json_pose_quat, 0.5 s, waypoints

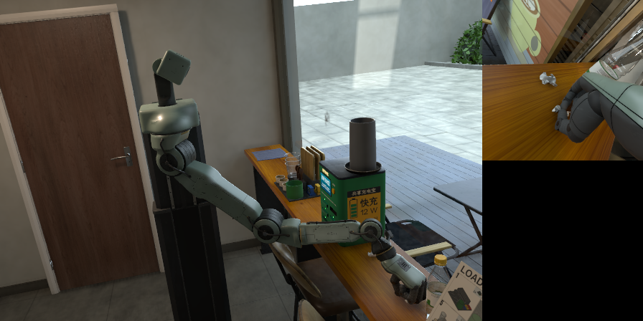R 476 667 -2, 0 0 -100, 85 53 0, 0, tips 22 45 129, 25 62 131, 8 53 82, -13 48 73. Base. Camera 1450 13 881, -94 15 -31, 19 98 -11
{"arm": {"position": [0.476, 0.667, -0.002], "rotation": [0.001, -0.483, -0.875, -0.002], "gripper": 0.000, "thumb": [0.022, 0.045, 0.129], "index": [0.025, 0.062, 0.131], "middle": [0.008, 0.053, 0.082], "ring": [-0.013, 0.048, 0.073]}, "base": [0.000, 0.000, 0.000]}

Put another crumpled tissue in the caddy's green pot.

{"arm": {"position": [0.476, 0.666, 0.012], "rotation": [0.000, -0.483, -0.875, -0.002], "thumb": [0.023, 0.053, 0.125], "index": [0.026, 0.055, 0.127], "middle": [0.008, 0.054, 0.076], "ring": [-0.013, 0.050, 0.068]}}
